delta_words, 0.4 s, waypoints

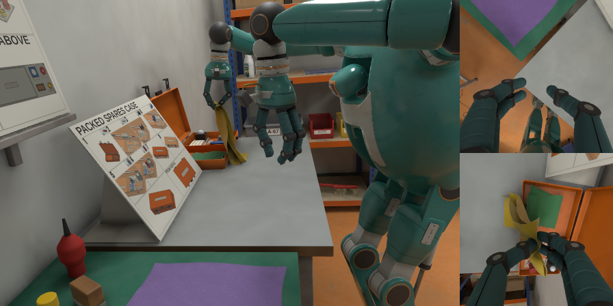R -64 207 1219, -15 99 2, -99 -15 -2, 0, tips 0 -7 145, 12 7 146, -12 6 147. L 73 213 658, 1 100 0, -55 1 83, 32, tips 0 25 145, 12 -24 147, -12 -24 147. Base. Camera 400, -3 30 95, 100 9 0

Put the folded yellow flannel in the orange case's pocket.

R left 127 down 17 near 13 tipaway 2 ccw 1 tipleft 11t500528481i500477488m500475485 L right 0 close 1t500500500i500500500m500500500 B500500500
